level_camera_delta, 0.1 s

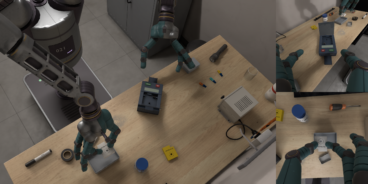R -67 1213 376, 20 93 -30, -82 0 -57, 29, tips 0 -31 231, 37 124 232, 0 26 234, -37 124 232. L 213 1173 821, -7 55 -83, -98 11 15, 160, tips 0 96 232, 37 -164 206, 0 -93 235, -37 -161 210. Camera 1333, 7 87 49, 100 -7 0

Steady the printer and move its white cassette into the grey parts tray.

R490523481499500500485t500531486i500499500m500454476r500499500 L501499500500500500501t500500500i500501500m500500500r500496496
